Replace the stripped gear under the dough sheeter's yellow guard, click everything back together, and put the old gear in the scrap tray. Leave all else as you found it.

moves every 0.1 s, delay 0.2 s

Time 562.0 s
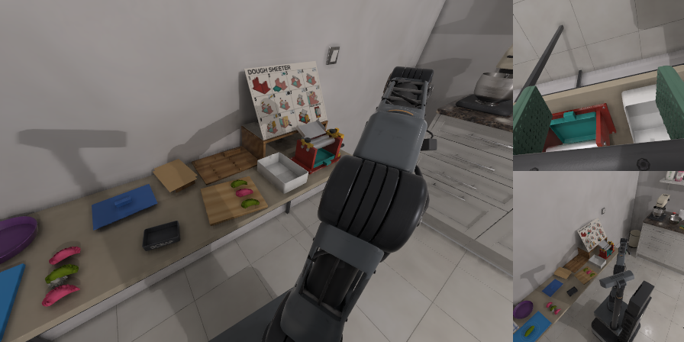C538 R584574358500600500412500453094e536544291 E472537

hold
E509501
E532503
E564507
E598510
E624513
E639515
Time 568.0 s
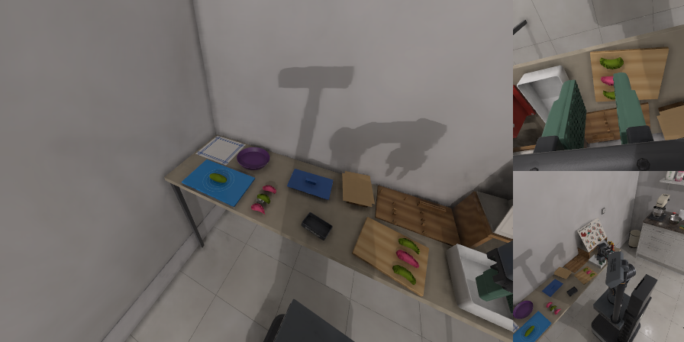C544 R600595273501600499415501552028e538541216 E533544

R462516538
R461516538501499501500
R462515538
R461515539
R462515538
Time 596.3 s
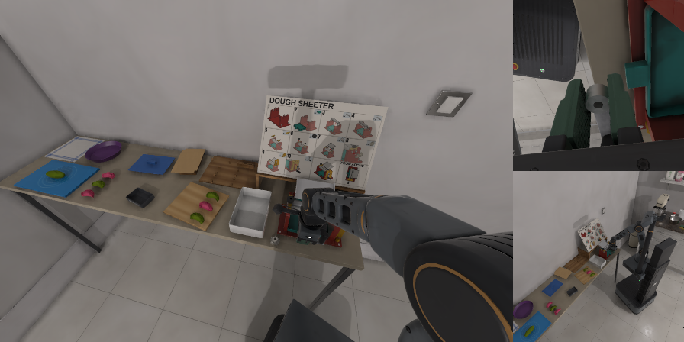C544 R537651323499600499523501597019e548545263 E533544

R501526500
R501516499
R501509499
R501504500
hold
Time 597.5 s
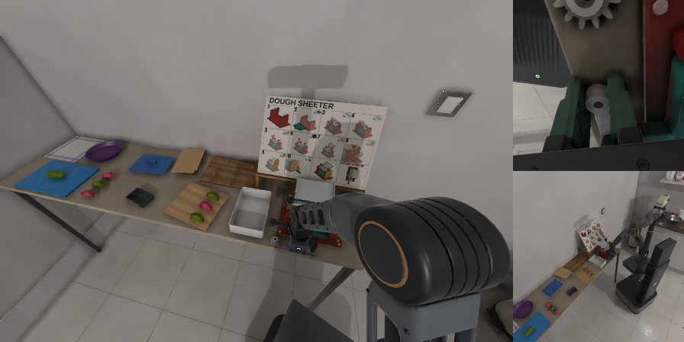C544 R537667323500600499523501597028e546550272 E533544

hold
hold
R500491499500499500500
R500479498501498500500
R501464495501492500500
R502457494500486500500
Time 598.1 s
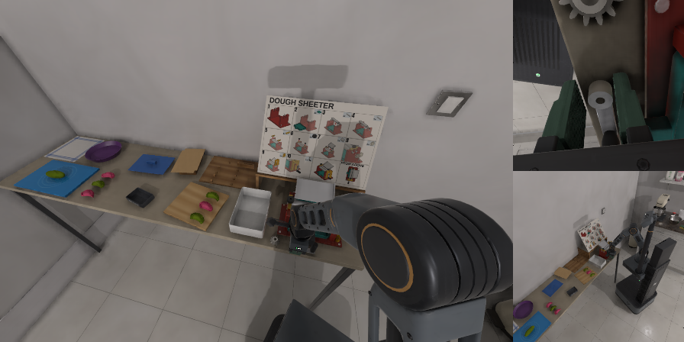C544 R537662322500600500522500598028e546548268 E533544

R504460493500479500500
R507468493500473500500
R508473493500470500500
R508473493500469500500
R508475495500470500500
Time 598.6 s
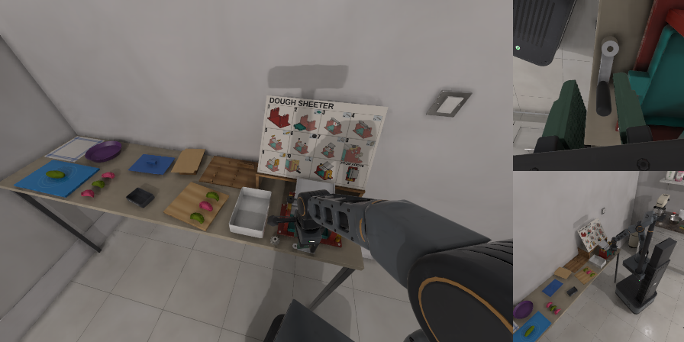C544 R539643319500600501481499598028e550541252 E533544

R510477497499470500500
R512480499499470500500
R514483502500470500500
R517486506500470500500
R519489508500470500500
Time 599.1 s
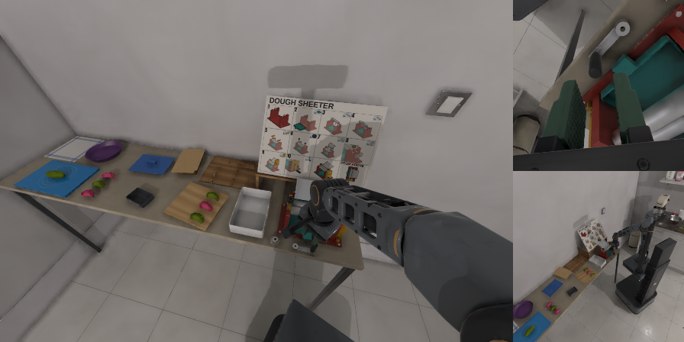C544 R545631317499600500431499572028e552539244 E533544

R520491510500470500500
R521491510500470499500
R521491510500470499500
R521491510500470500500
R520492511500470500500
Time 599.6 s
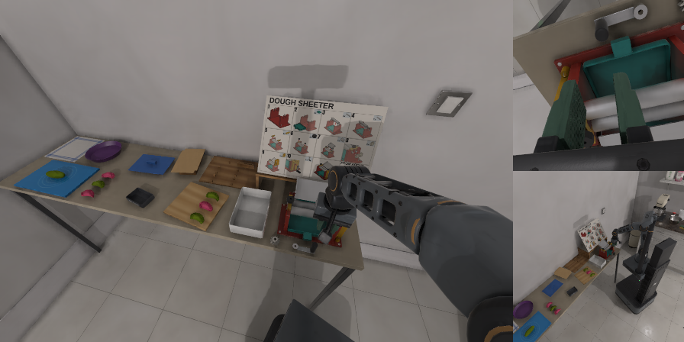C544 R556626322500600500403500524028e554540246 E533544

R520493511499469499500
R519495510498470498500
R519498510497470498500
R518500511497470497500
R517502511496471495500
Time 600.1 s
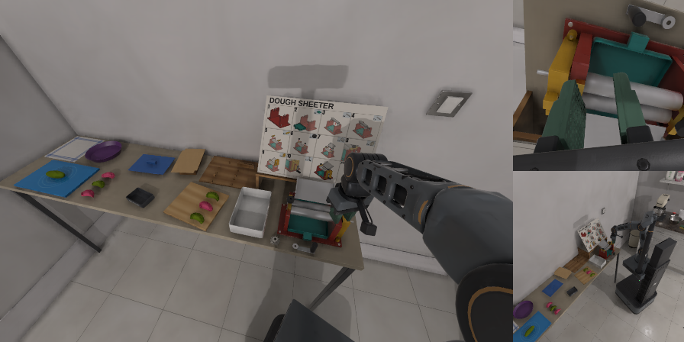C544 R567622328502600498405501468028e556541251 E533544

R517503511495471495500
R517504511495471495500
R517504512495470495500
R517504512495471495500
R517504511496472495500
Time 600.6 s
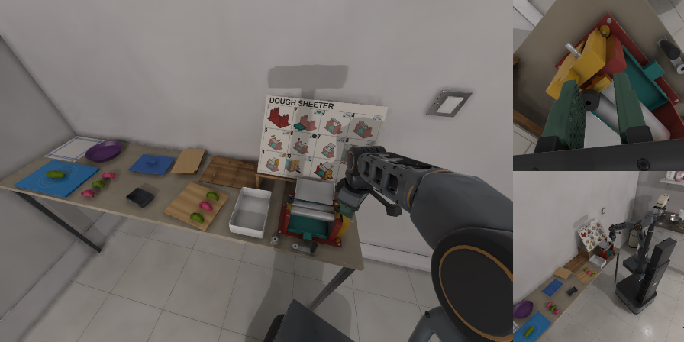C544 R576624334514599493437503423028e557544260 E533544

R516503511496473495500
R512502509497478496500
R508502506498485497500
R504501502499493498500
hold
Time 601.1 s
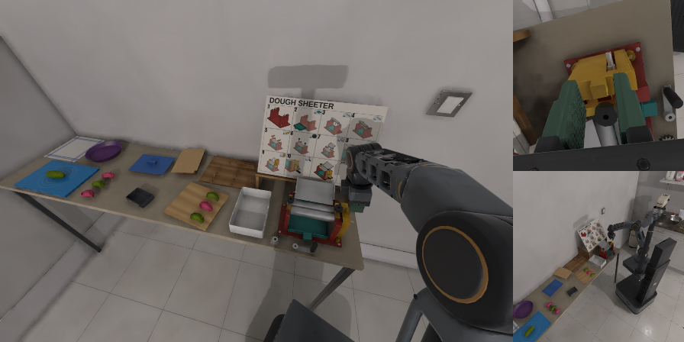C544 R583626339524597494475500403028e559546264 E533544

hold
hold
R498506501500500500500
R496513501
R495517501
R496517501
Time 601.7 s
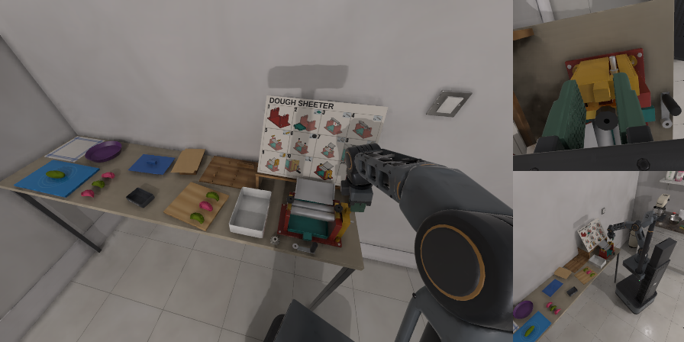C544 R583627340525597494477500403028e558547266 E533544

R497515501
R499512500
hold
R500502500
R500500500
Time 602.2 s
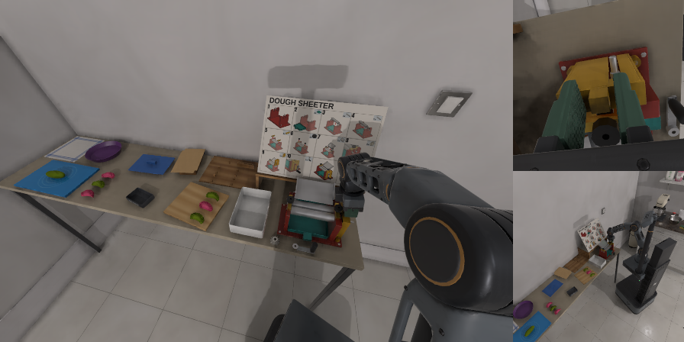C544 R581635340525597494477500403028e558548268 E533544

R500500500500499500500
hold
hold
R500500500500500500472
hold
hold
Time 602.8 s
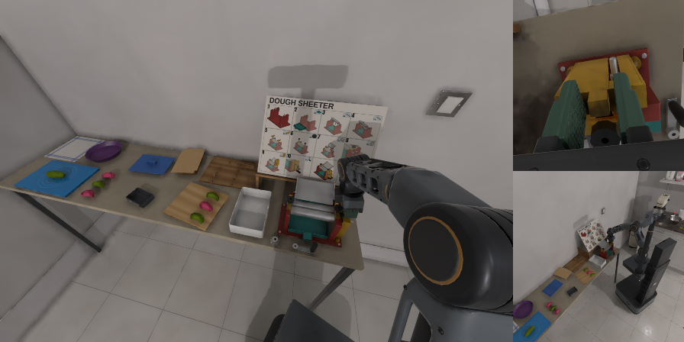C544 R581635340525597494478500403028e558548268 E533544

hold
hold
hold
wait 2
R500493500
R501485500
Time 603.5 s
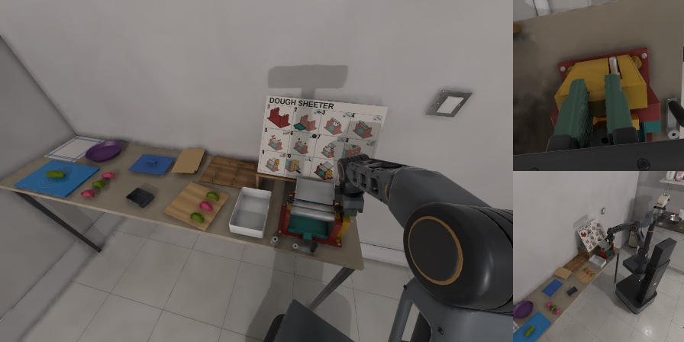C544 R581635340525597494478500403015e558548268 E533544

R502480499
R506481498
R519487495500501500500
R529494491500503500500
R524498485500509500500
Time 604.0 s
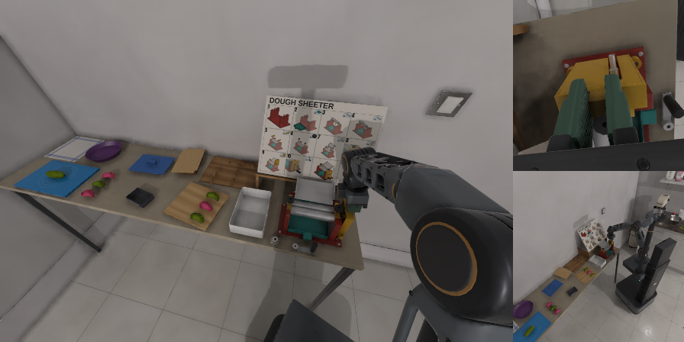C544 R584627339525597495478500403015e559546265 E533544

R511499481500515499500
R503500480500518499500
R501500479500519500500
R500500479500519500500
R500500480500519500500
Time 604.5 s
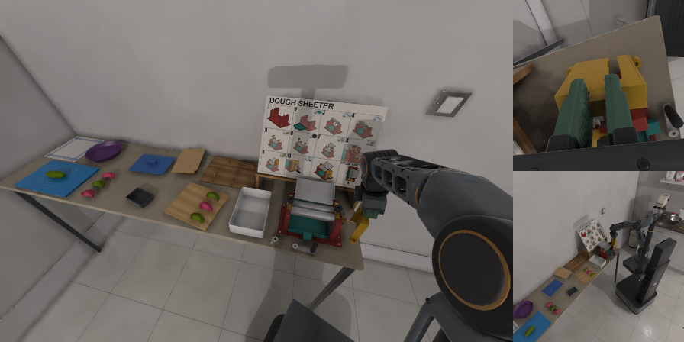C544 R592627330524597489456501410015e561544260 E533544

R500501481500519501500
R499500481500519501500
R497500484499518500500
R494500487499519500500
R491500491500519500500
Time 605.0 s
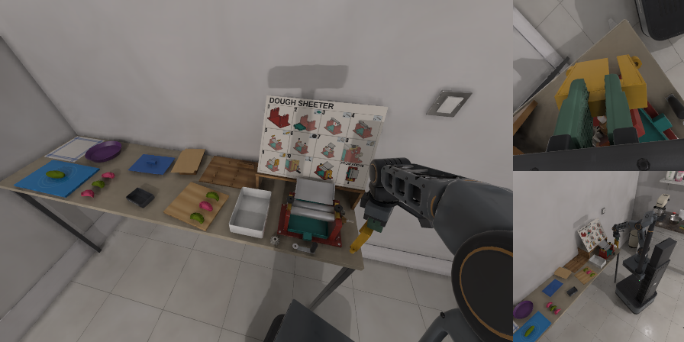C544 R591627320518597482427501432015e561542255 E533544

R488500493500519500500
R486501495500519500500
R486501496500518500500
R486501496500519500500
R486500496500519500500
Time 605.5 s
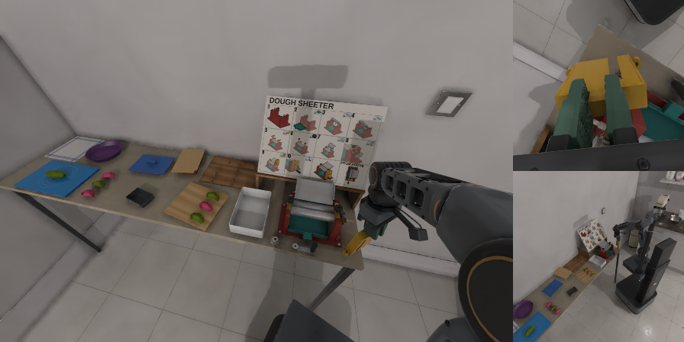C544 R586627316510597477408501461015e560542254 E533544

R486500496500519501500
R486501496500519501500
R486501496500519500500
R486502497500518500500
R487509499500517500500
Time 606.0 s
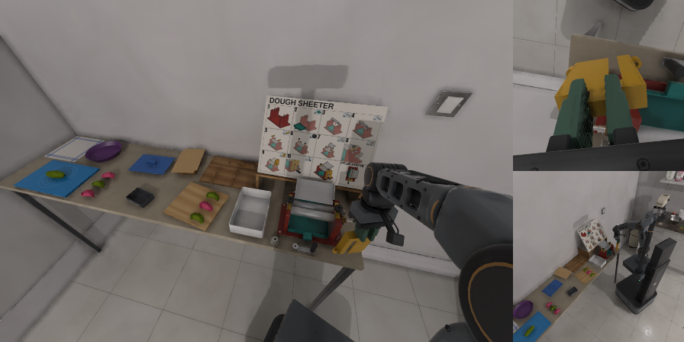C544 R578628314501597475400500496015e559541252 E533544

R489517501500514500500
R492520503500510501500
R495519503500506501500
R498515501
R499510500
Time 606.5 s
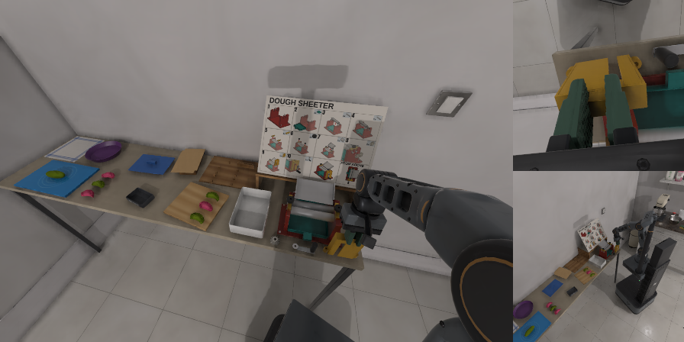C544 R572635314495597475402500521015e559543256 E533544

R500504500
hold
hold
R500502500501500500515
R500501500501500500513
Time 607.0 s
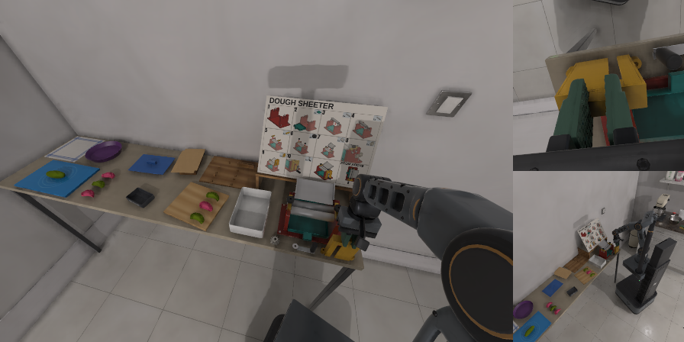C544 R572638314494597475403500522015e559543258 E533544

R500500500500500500500
hold
hold
hold
hold
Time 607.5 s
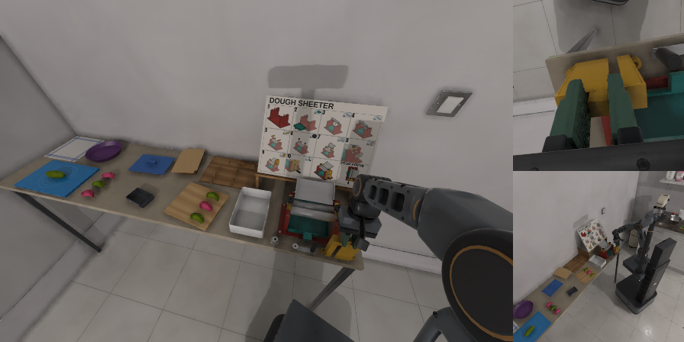C544 R572638314494597475403500523028e559543257 E533544

hold
R501491502500500500520
R503482505501500502500
R511478508506501509500
R519480509510503517500
R524486507513504523500
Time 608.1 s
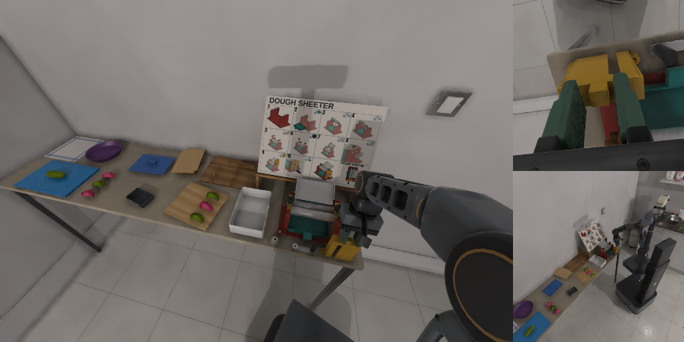C544 R573633315491597477403497523031e560542255 E533544

R524493507514504525500
R524496506514503525500
R524496507515503525500
R521498508514504525500
R516502509512503526500
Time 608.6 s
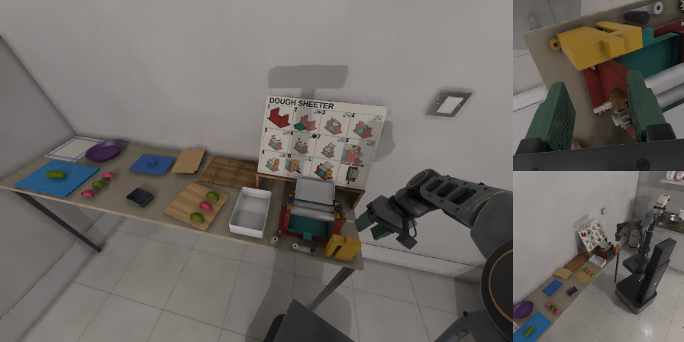C544 R585627319450586502416451522048e571545256 E533544

R509508511511502528500
R503514513510502528500
R498519515508501528500
R494522516507501528500
R493523517507501528500
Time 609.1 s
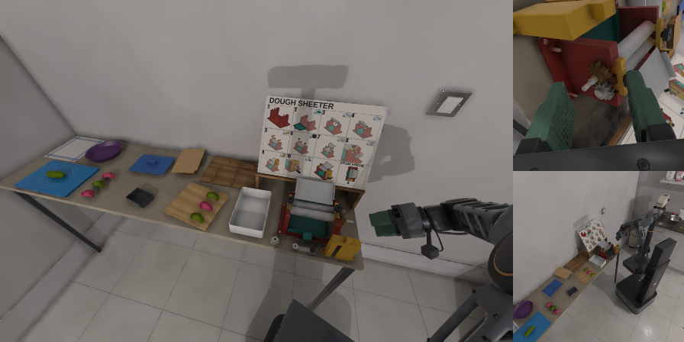C544 R591631325415549520452413510048e588557268 E533544

R494521515506500526500
R495516511505500521500
R496511508503500514500
R498505504502500507500
hold
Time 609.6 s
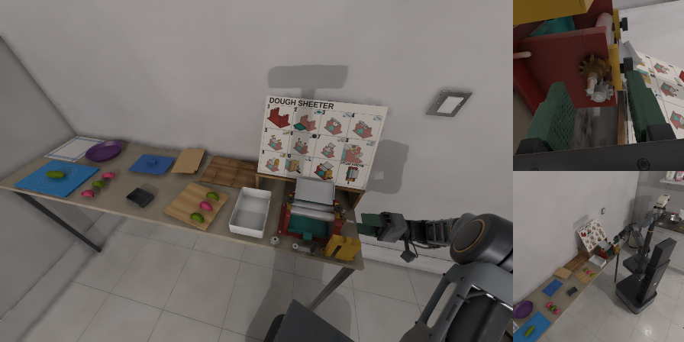C544 R588641332403505523495400500048e599577280 E533544

hold
hold
R492501501499500500482
R484503502
R479503503
